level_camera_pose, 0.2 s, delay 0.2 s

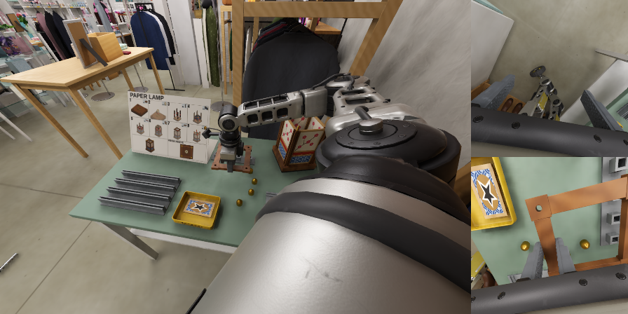R -18 449 399, 0 100 0, 12 0 99, 21. L -410 242 -259, 0 100 0, -20 0 98, 110. Base. Head -50 45. Camera 574, 0 71 71, 100 0 0
R496612350500600500512500599021 L397561185500600500480500598110 B500500500 E500500

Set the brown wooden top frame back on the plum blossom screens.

R514591356500600500506500600000 E501500
